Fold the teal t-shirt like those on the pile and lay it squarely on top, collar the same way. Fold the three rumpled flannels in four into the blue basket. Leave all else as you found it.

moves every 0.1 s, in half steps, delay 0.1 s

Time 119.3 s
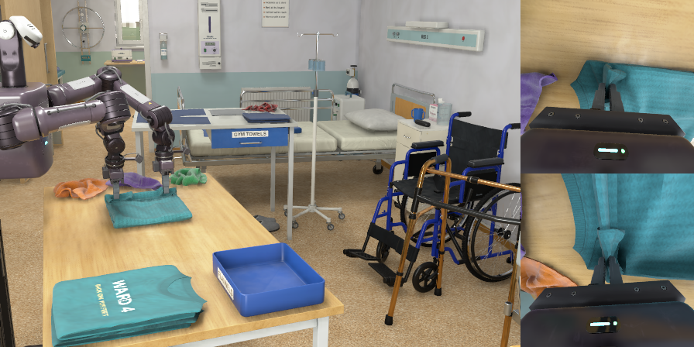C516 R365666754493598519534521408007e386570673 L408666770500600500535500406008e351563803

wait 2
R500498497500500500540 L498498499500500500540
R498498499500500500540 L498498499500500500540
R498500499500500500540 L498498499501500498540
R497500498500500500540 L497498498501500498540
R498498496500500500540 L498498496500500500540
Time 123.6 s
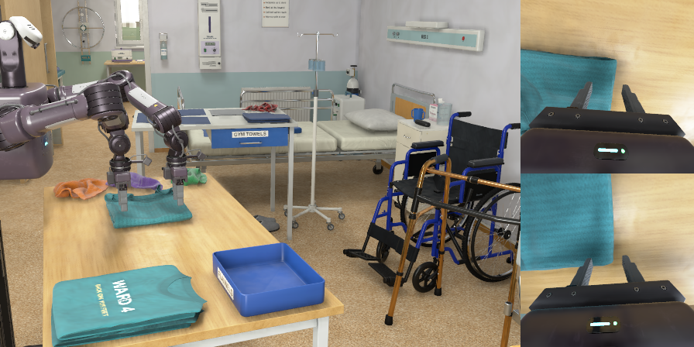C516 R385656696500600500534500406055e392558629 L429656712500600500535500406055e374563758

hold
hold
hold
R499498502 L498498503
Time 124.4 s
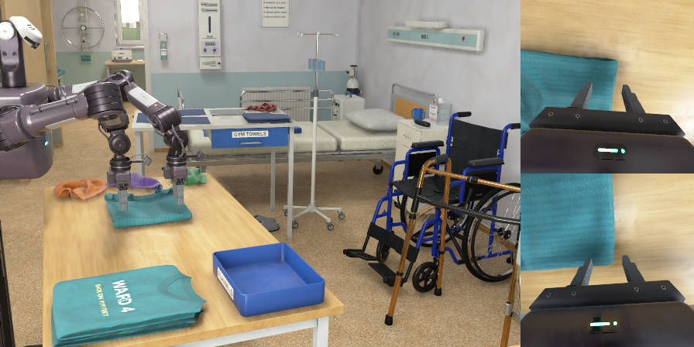C516 R385656696500600500534500406055e392557630 L429656713501600500535500406055e374563759

R498514503503500500500 L496512502
R496522502506500502500 L496520505504500501500
R495526503506500502500 L496526505506500502500
R496528505506500502500e505518494 L496528502508500503500
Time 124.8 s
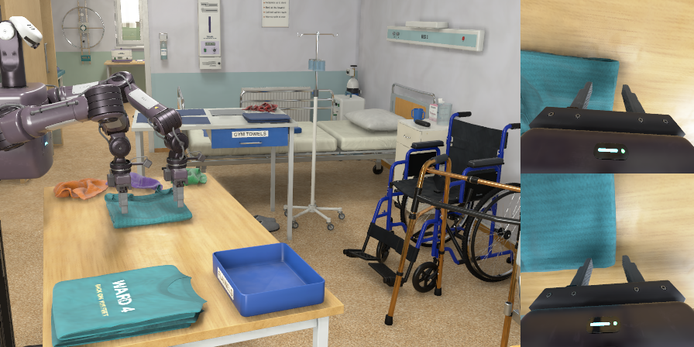C516 R385659697499600502535502406055e392560629 L429659713500600502535502406055e375564757

R496528505509500502500e502516494 L495528503508500503500
R496528505509500502500 L495528503509500502500
R496528505509500502500 L496528505509500502500
R496528502 L496528505
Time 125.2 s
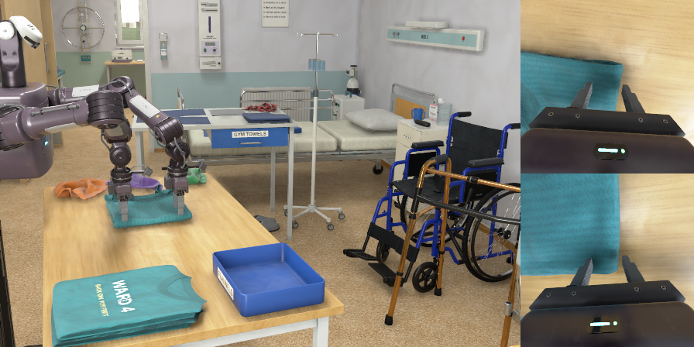C516 R385666698497600507534508406055e393563627 L428666714497600508535508407055e376568751

R497528500 L496528502
R499522502 L498522503
R499514502500500500500 L496514502
R497508500 L497508500
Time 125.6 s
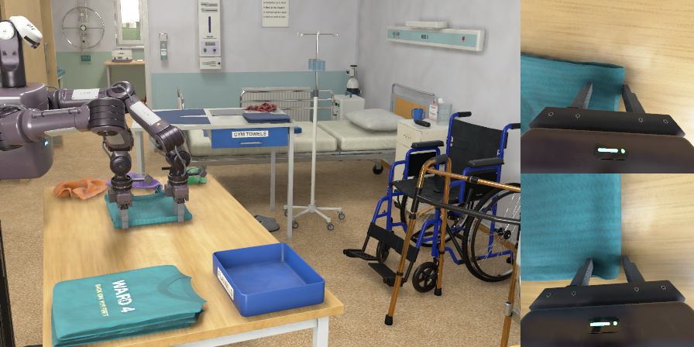C516 R385672698497599510534510407055e394567627 L428672714497599510535511407055e376572749

hold
hold
hold
R496502505500500500460 L495502506500500500460
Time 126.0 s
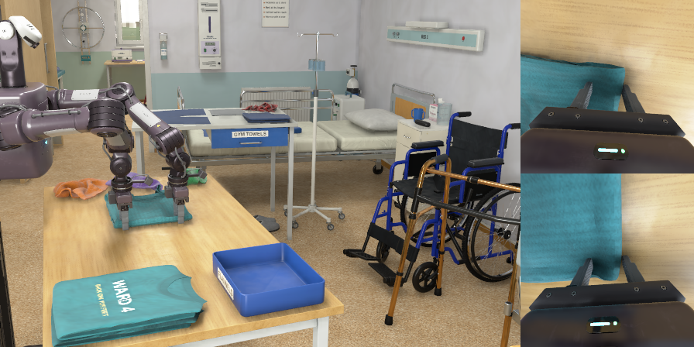C516 R384673698497599510534511407055e394568627 L428673714497599510535511407055e376573748

R494500508500500500460 L493500509500500500460
R494500511497500500460 L493500512497500500460
R493500512 L493500512
R494500511498500499490 L493500512
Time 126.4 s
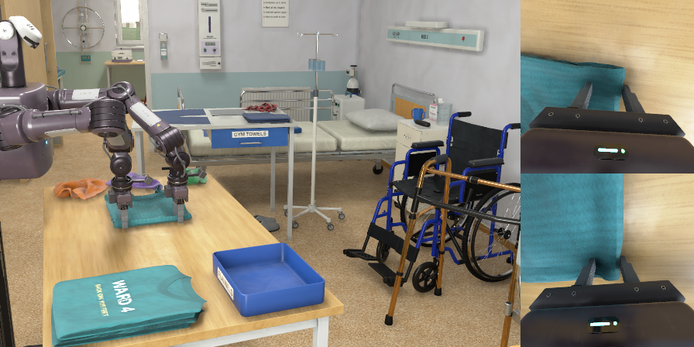C516 R384672700496599510534511407037e394568628 L428672716496599510535511407049e376572750

R494502508498500499490 L493502509500500500490
R496504505498500499491 L495502509500500500490
R495504506500500500492 L495504509500500500492
R495502506499500502490 L495504506500500500492
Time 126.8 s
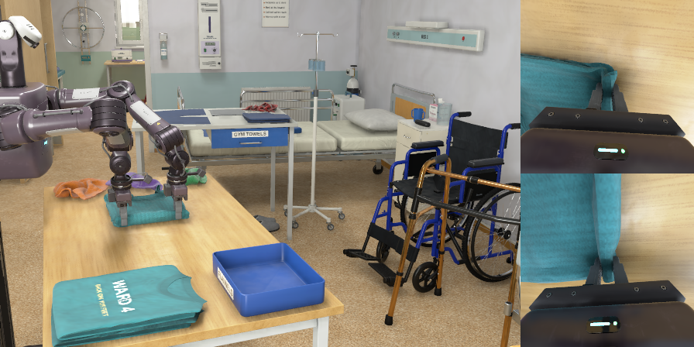C516 R383672702497599510534510407026e394568630 L427672718496599510535511407016e376572753

R496502505499500502490 L496502505500500500492
R497502500498500499494 L496502505500500500490
R496502499500500500493 L497504500498500499495
R497502500500500500493 L497504500498500499495
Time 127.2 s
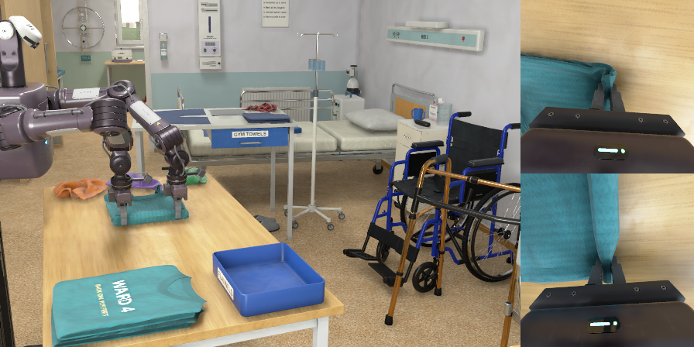C516 R383672702497599510534510407014e395569631 L426672718496599510535511407010e376571753

R497502500500500500493 L498504503500500500495
R496504499497500500495 L498504503500500500495
R497504500499500502495 L497504500500500500495
R497502500500500500495
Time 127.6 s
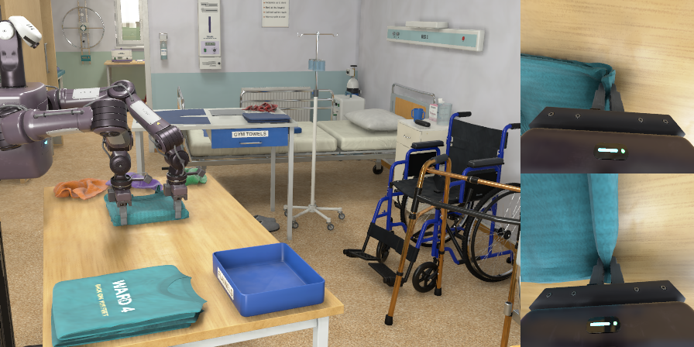C516 R383672703497599510534510407010e395569631 L426672718497599510535510407008e376571754

hold
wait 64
R497500500 L498500503
R497490500e501488506 L498492503e500490497
R496478499e501474506 L496478502e501478496
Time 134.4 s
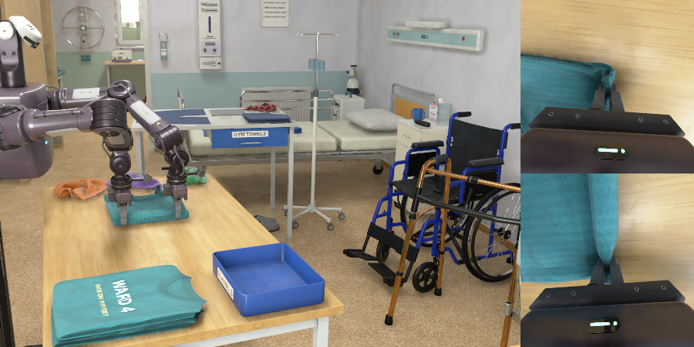C516 R383672703497599510534511407009e395569631 L426672718497599510535511407008e376571754

R496464499e500462503 L497462500e501466496
R497452500e500456500 L497452500e501458496
R497442500e498452499 L497442500e500454497
R497448500e500456500 L497448500e500458497
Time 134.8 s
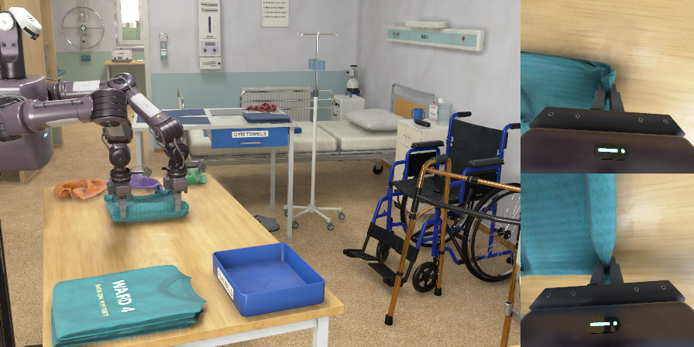C516 R383664703497599510534511407009e395561631 L427665718496599510535510407008e376563754

R498458499e502460501 L497458500e501462496
R498458499e500460503 L499458502e501462496
R497454500e500458503 L499452502e501460496
R497456500e500458503 L496454502e501460496
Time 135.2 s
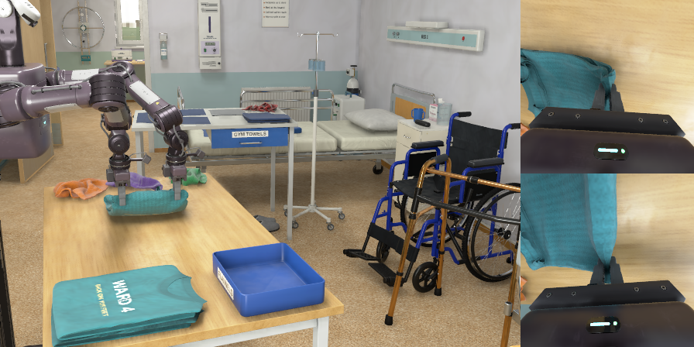C516 R383654702497599510534510407009e394550631 L427654718497599510535510407008e376553754

R497456500e500458503 L494456501e501460493
R497454500e500458503 L497454500e501460493
R497454500e500458503 L497454500e501460493
R497456500e500458503 L497456500e501460493
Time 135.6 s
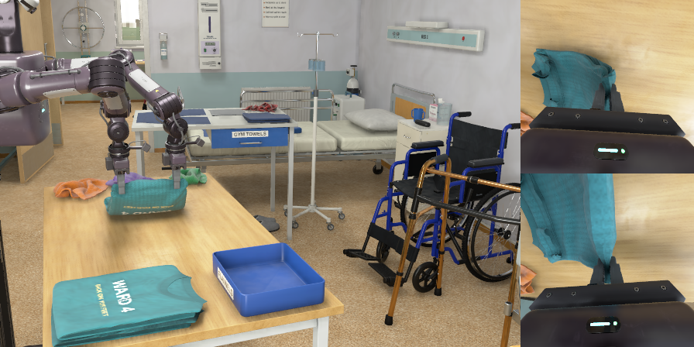C516 R383644702497599510534510407009e394541631 L426644718497599510535510407008e376543754

R497462500e500462503 L497462500e501464493
R497470500e502468504 L497470500e502472491
R498484499e502482504 L497482500e501486493
hold
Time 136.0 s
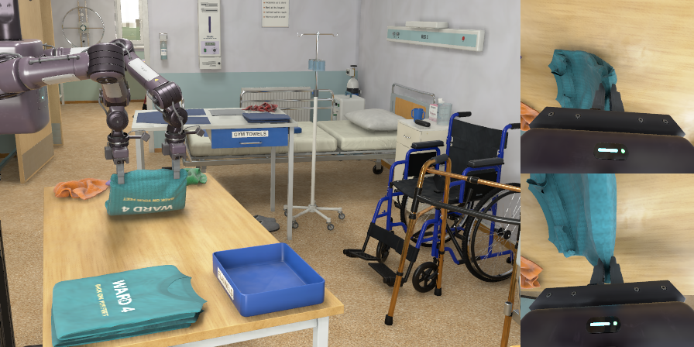C516 R383636702497599510534510407009e394532631 L426636718497599510535510407008e376534754

R497498500 L496500502
hold
hold
R497498500
